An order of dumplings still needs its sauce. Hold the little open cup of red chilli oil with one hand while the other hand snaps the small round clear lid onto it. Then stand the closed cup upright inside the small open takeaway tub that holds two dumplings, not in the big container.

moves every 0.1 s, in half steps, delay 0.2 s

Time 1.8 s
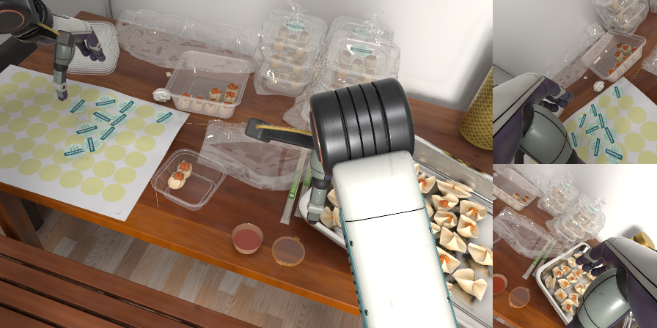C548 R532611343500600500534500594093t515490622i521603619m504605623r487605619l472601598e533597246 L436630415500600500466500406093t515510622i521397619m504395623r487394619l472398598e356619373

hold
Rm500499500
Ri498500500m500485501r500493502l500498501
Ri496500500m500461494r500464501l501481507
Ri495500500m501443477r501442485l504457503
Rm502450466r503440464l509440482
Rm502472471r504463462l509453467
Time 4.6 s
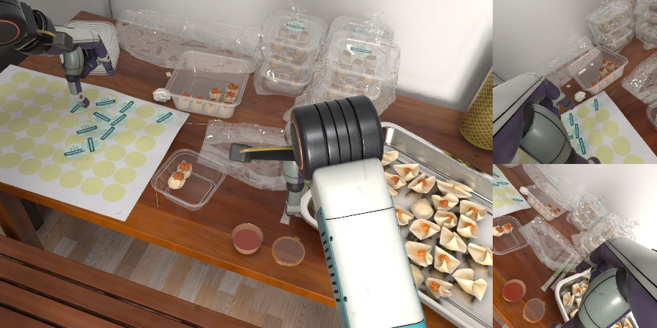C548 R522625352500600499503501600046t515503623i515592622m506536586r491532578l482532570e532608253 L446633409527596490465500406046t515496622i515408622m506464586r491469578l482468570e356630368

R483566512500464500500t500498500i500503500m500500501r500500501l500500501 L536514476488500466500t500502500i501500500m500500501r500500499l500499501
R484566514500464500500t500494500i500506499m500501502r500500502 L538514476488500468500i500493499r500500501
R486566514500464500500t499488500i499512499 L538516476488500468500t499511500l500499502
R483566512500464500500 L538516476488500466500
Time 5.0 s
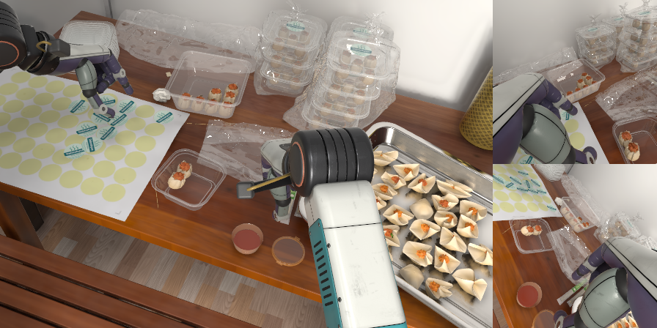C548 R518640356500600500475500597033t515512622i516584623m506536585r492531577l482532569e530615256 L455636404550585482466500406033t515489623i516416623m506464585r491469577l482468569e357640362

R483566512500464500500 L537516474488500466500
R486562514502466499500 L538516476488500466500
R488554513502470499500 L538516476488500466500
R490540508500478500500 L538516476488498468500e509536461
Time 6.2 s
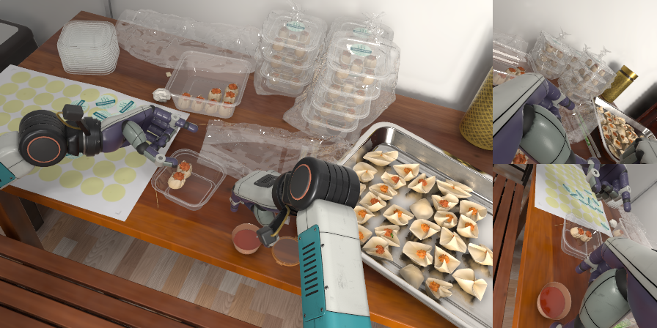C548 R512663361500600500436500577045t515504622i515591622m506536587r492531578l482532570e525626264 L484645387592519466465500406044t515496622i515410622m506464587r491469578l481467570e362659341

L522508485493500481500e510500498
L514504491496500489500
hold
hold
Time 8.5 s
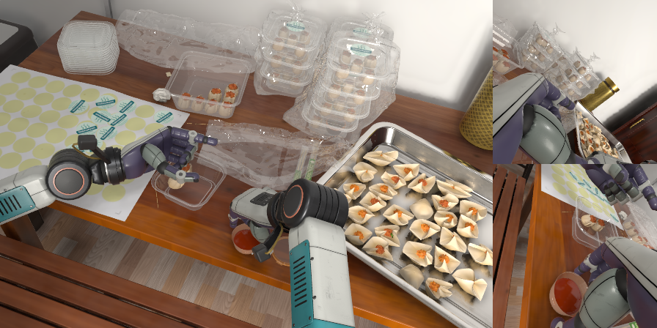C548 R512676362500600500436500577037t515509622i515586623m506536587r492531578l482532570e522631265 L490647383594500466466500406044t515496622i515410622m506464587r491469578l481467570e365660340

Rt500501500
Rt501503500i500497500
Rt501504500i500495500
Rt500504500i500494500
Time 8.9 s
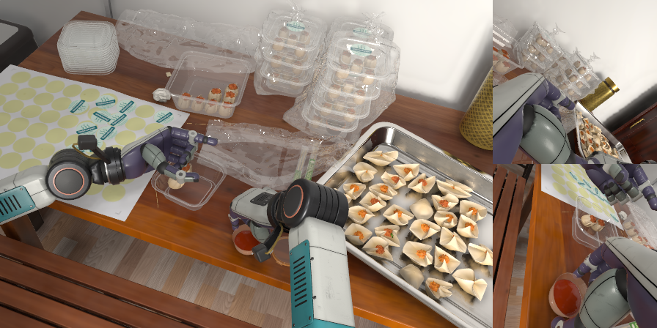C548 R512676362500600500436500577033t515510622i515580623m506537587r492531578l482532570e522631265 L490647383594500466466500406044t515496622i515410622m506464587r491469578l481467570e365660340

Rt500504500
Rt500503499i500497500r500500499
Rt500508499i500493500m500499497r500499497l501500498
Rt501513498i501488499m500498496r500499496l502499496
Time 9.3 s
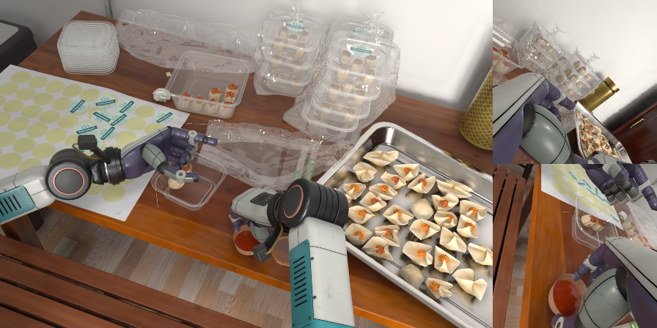C548 R512676362500600500436500577030t515512622i515577623m506537587r492531578l482532570e522631265 L490647383594500466466500406044t515496622i515410622m506464587r491469578l481467570e365660340

R498490501500498500500t501512498m500498496r500499496
R498474501t501515498i502485498m500498496r500499496l502499496
R499456503500496500500i501486498m500498496r500499496l501499496
R499438504500494500500m500499496r500499496l501499496
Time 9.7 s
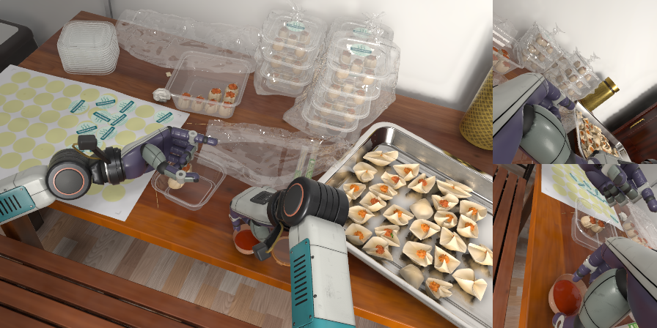C548 R512674362500600500435500576026t515514622i515575623m506534582r492530574l483531566e523631265 L490647383594500466466500406044t515496622i515410622m506464587r491469578l481467570e365660340

R496426508500494500500m500499496r500499496l501499496
R492420514500494500500m500499496r500499496l501500497
R486424526500490500500m500499496r500499496l501500497
R479434542500486500500m500499496r500499496
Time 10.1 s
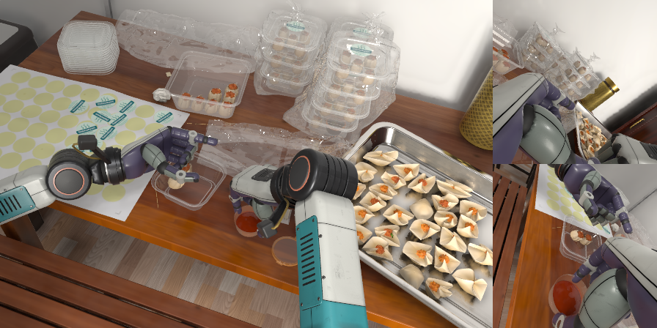C548 R511658364500600500432500573025t515513622i515574623m507533577r492529570l484530561e525626270 L490647383594500466466500406044t515496622i515410622m506464587r491469578l481467570e365660340

R474446550500486500500m500499496r500500496
R469458550500488500500m500500496l500501499
R464472543500492500500
R463484533500496500500
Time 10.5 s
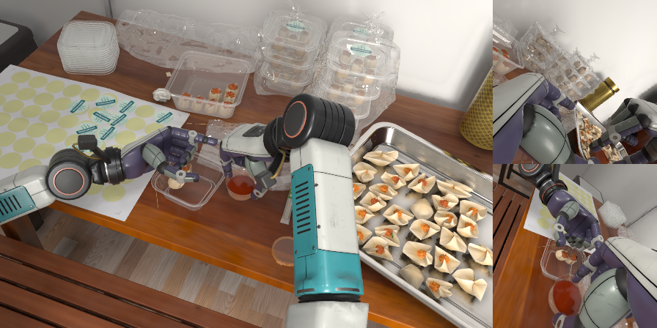C548 R505646374500600500425500566024t515513622i515574623m507532572r492528566l484530558e522624284 L490647383594500466466500406044t515496622i515410622m506464587r491469578l481467570e365660340

R460492523m500500499r500500497l500501500
R457496518
R461496514
R466498512
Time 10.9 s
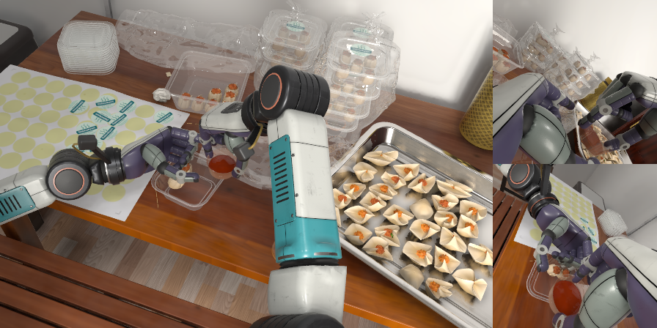C548 R496644380500600500424500564025t515513622i515574623m507532570r492528565l483531557e519624292 L490647383594500466466500406044t515496622i515410622m506464587r491469578l481467570e365660340

R477500508
hold
hold
hold
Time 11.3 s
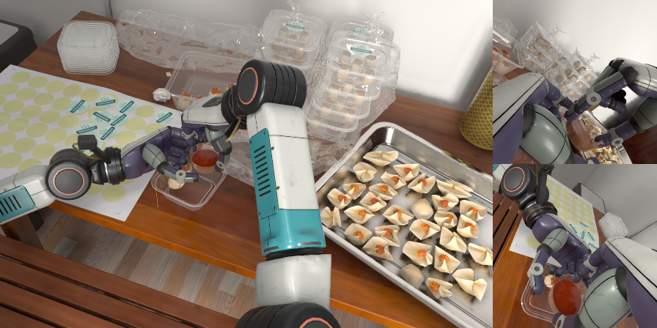C548 R491644382500600500424500565025t515513622i515574623m507532570r492528564l483531557e518625294 L490647383594500466466500406044t515496622i515410622m506464587r491469578l481467570e365660340

hold
hold
hold
hold
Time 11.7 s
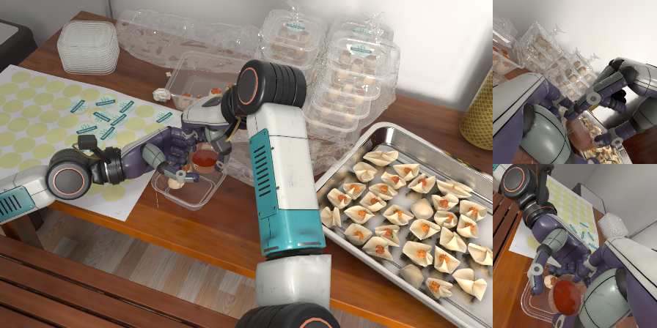C548 R491644382500600500424500565025t515513622i515574623m507532570r492528564l483531557e518625294 L490647383594500466466500406044t515496622i515410622m506464587r491469578l481467570e365660340

L501500496t500495500i499503501
Lt500493500i499505501
L501498496t500495500i500505501
Li500505501
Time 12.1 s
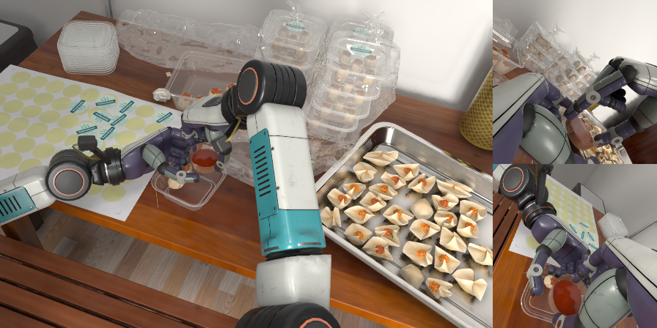C548 R491644382500600500424500565025t515513622i515574623m507532570r492528564l483531557e518625294 L491647383594500466466500406039t515492622i515412622m506464587r491469578l481467570e365660340

Li500506500
Li500505500
Lt500499500i500504500
Lt500497499i500506500
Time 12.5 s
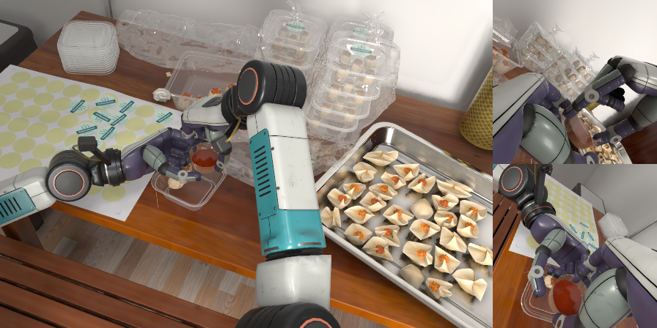C548 R491644382500600500424500565025t515513622i515574623m507532570r492528564l483531557e518625294 L491647382594500466466500406033t515490622i515419623m506464587r491469578l481467570e365660339

Lt500496499i500506500
Rt500515497r499501498 Lt500496500i500501500
Lt500497500i500499500
Lt500497500
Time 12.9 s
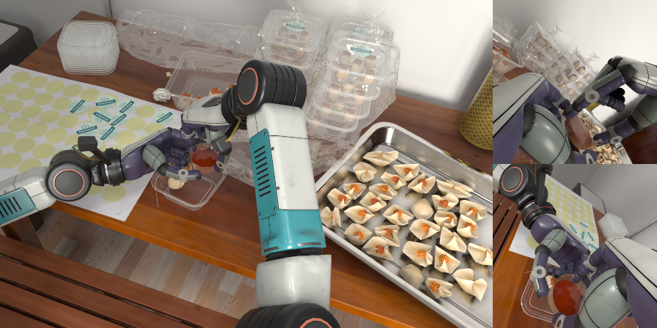C548 R491644382500600500424500565025t516514622i515574623m507532570r492528564l483531557e518625294 L491647382594500466466500406027t515486622i515422623m506464587r491469578l481467570e365660339

Lt500497500
Lt500497500
Lt500497500
Lt500502500
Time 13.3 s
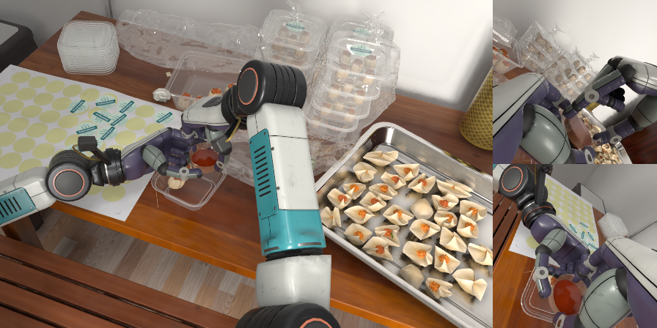C548 R491644382500600500424500565024t515514622i515574623m507532570r492529564l483531557e518625294 L491647382594500466466500406025t515483622i515421623m506464587r491469578l481467570e365660339

Lt501497499i501506500m500500499r500500499l501500500
Lt501490498i501512499m500502496r500501496l501501497
Lt501486497i501517498l502501496
Lm500502496r500501496
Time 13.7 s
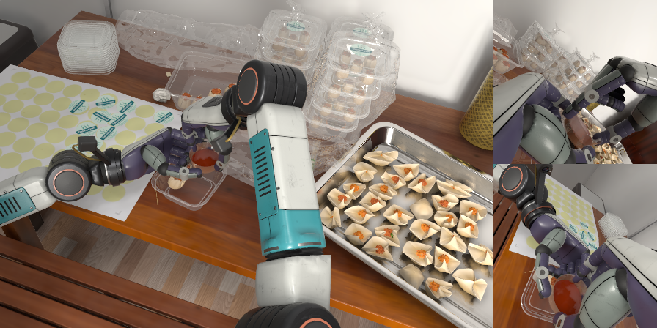C548 R491644382500600500424500565024t515514622i515574623m507532570r492529564l483531557e518625294 L491647382594500466466500406023t515482622i515423623m506464585r491469577l482468569e365660339

Lt501485497i501516498m500502496r500501496l502500496
Lm500502496r500501496l501501496
Lm500501496r500501496l501501496
Lm500501496r500501496l501501496
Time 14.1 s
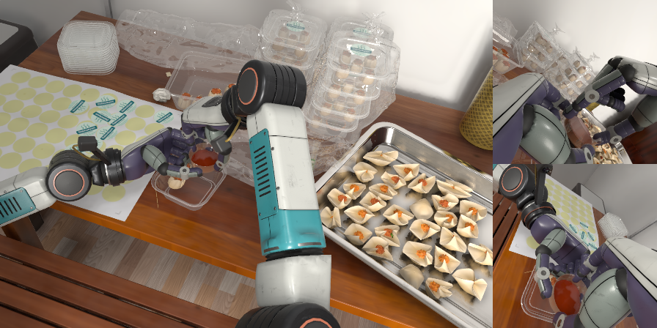C548 R491644382500600500424500565024t515514622i515574623m507532570r492529564l483531557e518625294 L491647382594500466466500406020t515481621i515424623m506467580r492470573l483469564e365660339

Lm500501496r500501496l501500496
Lm500501496r500501496
Lm500501496r500501496l500500498
hold
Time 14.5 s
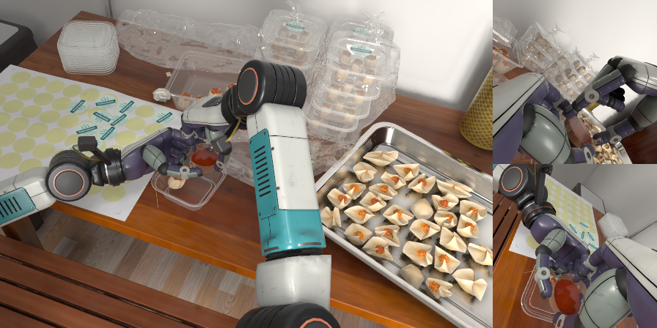C548 R491644382500600500424500565024t515514622i515574623m507532570r492529564l483531557e518625294 L491647382594500466466500406019t515481621i514424623m507468575r492472569l484469559e365660339

L499498498m500500497r500500497l500500499
hold
hold
Rt499511498i501490499r500500499 Lt500486497m500499498r500499498
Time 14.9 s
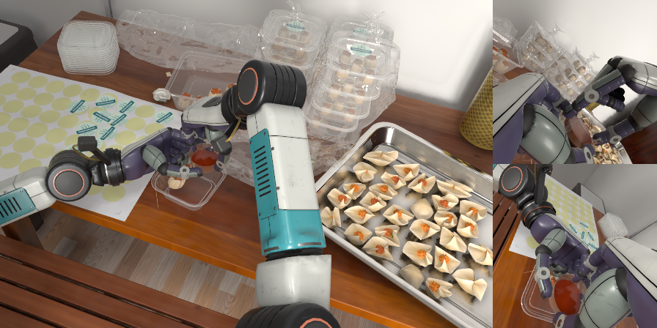C548 R491644382500600500424500565024t515514622i515574623m507532570r492529564l483531557e518625294 L491647382594500466466500406019t515481621i514424623m507468571r492472566l483469557e365660339

Rt500504500i501497500l501500500
Rt500499500i500501500r499500500l499500500
Rr499500500l499500500
Rr500500499l500500501
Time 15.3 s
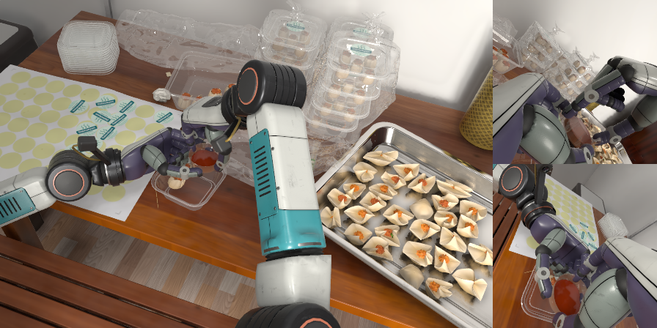C548 R491644382500600500424500565026t515513622i515576623m507532570r492529564l483531556e518625294 L491647382594500466466500406019t514480621i514424623m507468570r492472565l483469557e366660339

Rt500499500i500501500r501500500l501500500
Rt500497500i500503500
Rt500494499i500509500m500501505r500500503l501500504
Rt499492499i500511499m500502510l501499507
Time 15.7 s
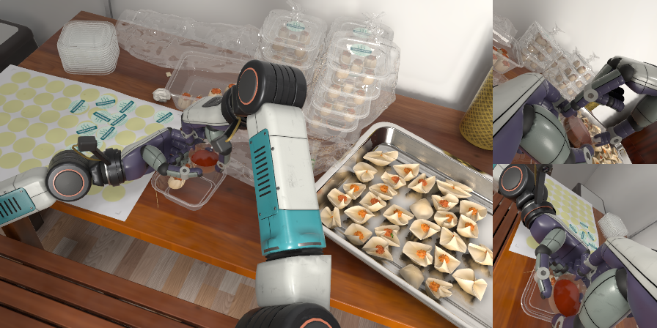C548 R491644382500600500424500565029t516511622i515578623m507532570r492529564l482531556e518625294 L491647382594500466466500406019t514480621i514424623m507468570r492472565l483469557e366660339

Rt499493500i500510499m500502511r499501509l500500506
Rt499497500m500503510l500501508
Rm499502507l500501505
Rt500501500r500501503
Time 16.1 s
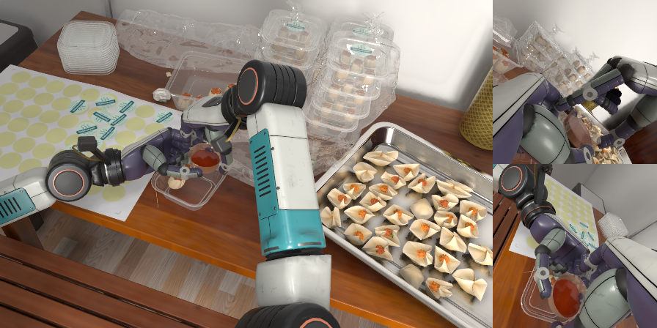C548 R491644382500600500424500565044t515503622i515590622m507534582r492529573l482531564e518625294 L491647382594500466466500406019t514481621i514424623m507468570r492471565l483469557e366660339

Rm500501502r500501503l500501502
Rl500501502
Rr500501502l500501504
R498496501
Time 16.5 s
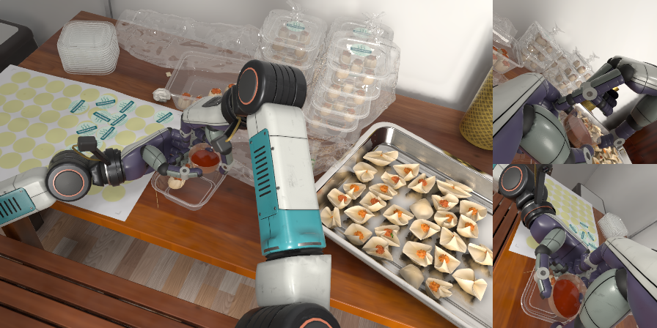C548 R491644382500600500424500565044t515504622i515590622m506536586r492531577l482532567e518625294 L491647382594500466466500406019t514481621i514424623m507468570r492472565l483469557e365660339

R497488499l500500502
R499476498l500500501
R502462499l500500501
R500454500
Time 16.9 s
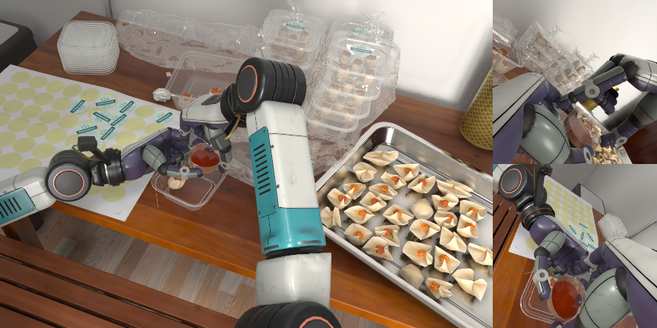C548 R491641382500600500424500565045t515504622i515590622m507536586r492531578l482532570e518624294 L491647382594500466466500406019t514481621i514424623m507468570r492471565l483469557e365660339

R498460501
R497468499
R499482498
hold
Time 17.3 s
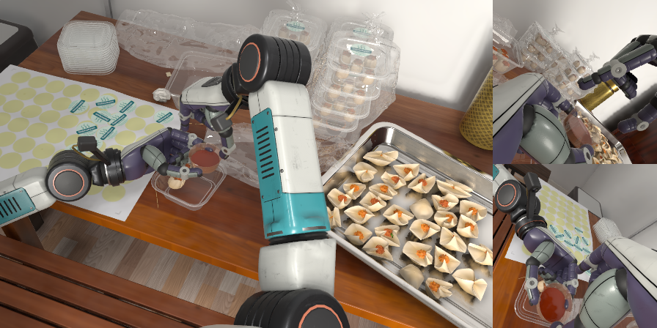C548 R491633382500600500424500565045t515504622i515590622m507536586r492531578l482532570e519620297 L491647382594500466466500406019t514481621i514424623m507468570r492471565l483469557e365660339

hold
hold
Rt500499500i500502499
Rt500495501i500506499
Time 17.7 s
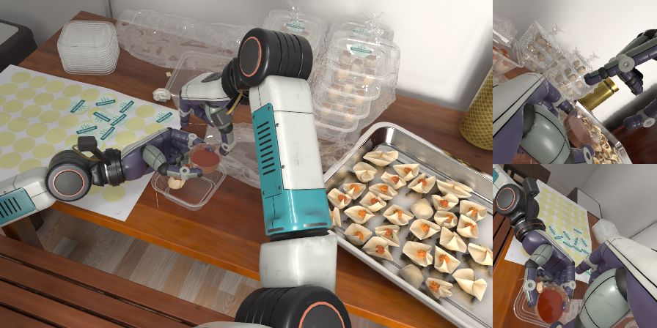C548 R491632382500600500424500565045t515504622i515590622m507536586r492531578l482532570e519620297 L491647382594500466466500406019t514481621i514424623m507468570r492471565l483469557e365660339

Rt500490500i500510497
Rt501488500i501510497
Ri501507498
Rt500495500
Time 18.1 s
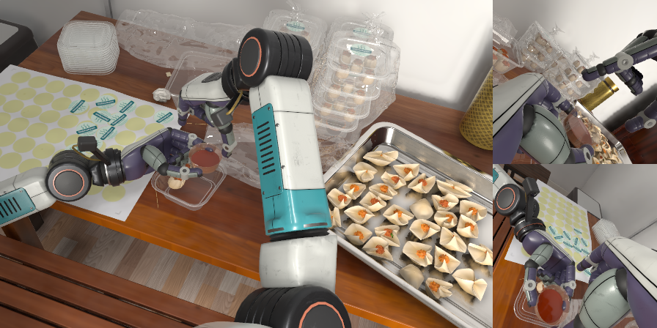C548 R491632382500600500424500565058t515495622i515600620m507536586r492531578l482532570e519620297 L491647382594500466466500406019t514481621i514424623m507468570r492471565l483469557e365660339

hold
hold
R514500491t500502500i500499501
R531502480t500506500i499495502
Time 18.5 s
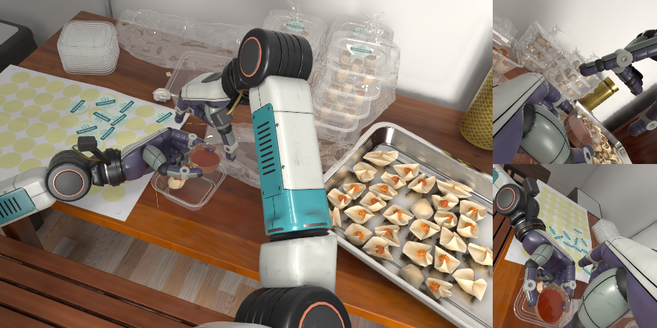C548 R491632382500600500424500565065t515490622i516603619m507536586r492531578l482532570e519620297 L491647382594500466466500406019t514481621i514424623m507468570r492471565l483469557e366660339

R550504469t500509499i499492502
R564506460t500510499i499491502 Lt502485497i502517498r500500498
R574512452t500509499i500491500e525490446
R578518450t500510494i500491495e524490444
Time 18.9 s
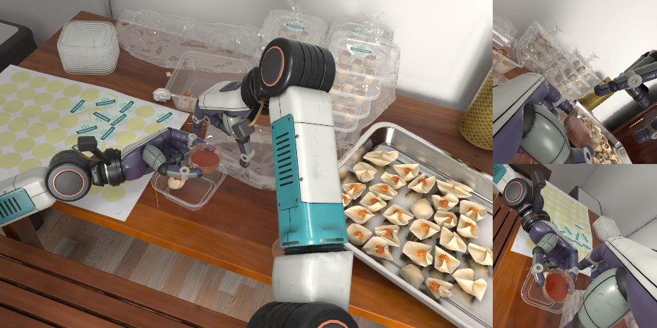C548 R502633376500600500424500565052t515499622i515595621m507536586r492531578l482532570e522620290 L491647382594500466466500406019t514481622i514424623m507468570r492472565l483469557e365660339

R571538455t500511488i500493493
R559560464t500508489i500495493
R547574470t500501496i500496493
R540582475499500498500t500501498
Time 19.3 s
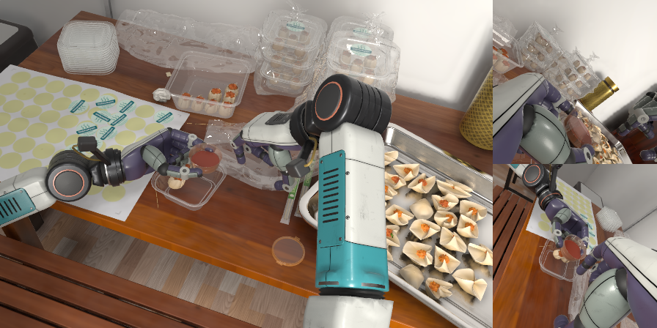C548 R517642366499600500424499565033t515512611i515585615m507536586r492531578l482532570e526620278 L491647382594500466466500406019t515481622i514425623m507468570r492472565l483469557e366661339

R536584476t500504498i500497500m500500499r500500498l500500499
R536584476t500501497i500499498m500500501r499500500l500500501
R533576479t500501500i501498499m499500500r500500499l501500500
R528564483t500503500i501495498m500499496r500499496l501500498
